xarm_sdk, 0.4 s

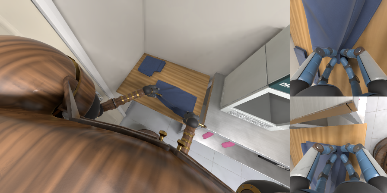R 499 -254 33, 49 -18 -85, -55 70 -46, 26, tips 0 -23 179, 23 0 179, 0 23 178, -22 0 179. L 609 180 30, 54 -8 -84, -63 -70 -33, 24, tips 0 22 178, 20 0 177, 0 -21 177, -21 1 177. Base. Camera 89 30 971, 40 20 -90, 46 -89 0
right.set_servo_cartesian([498.9, -253.7, 33.0, -151.7, 14.1, -134.4])
right.set_gripper_position(113)
right.move_thumb(0.0, -22.9, 178.8)
right.move_index(22.6, -0.2, 178.5)
right.move_middle(-0.1, 22.6, 178.5)
right.move_ring(-22.5, 0.2, 178.7)
left.set_servo_cartesian([609.0, 180.5, 30.3, -158.2, -25.5, -51.5])
left.set_gripper_position(102)
left.move_thumb(0.0, 22.3, 178.2)
left.move_index(19.9, -0.1, 177.3)
left.move_middle(0.1, -20.8, 177.4)
left.move_ring(-20.7, 0.6, 177.5)
base.move(0.0, 0.0, 0.0)

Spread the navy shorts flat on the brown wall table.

right.set_servo_cartesian([494.8, -253.5, 35.1, -151.7, 14.1, -134.4])
right.set_gripper_position(168)
right.move_thumb(0.0, -28.1, 178.8)
right.move_index(28.3, -0.2, 178.4)
right.move_middle(-0.1, 28.4, 178.4)
right.move_ring(-28.2, 0.2, 178.6)
left.set_servo_cartesian([605.1, 180.3, 32.7, -158.3, -25.6, -51.5])
left.set_gripper_position(179)
left.move_thumb(0.0, 29.1, 178.8)
left.move_index(29.6, 0.0, 179.1)
left.move_middle(0.0, -29.7, 179.1)
left.move_ring(-31.2, -0.2, 179.1)
base.move(-0.2, 0.0, 0.0)
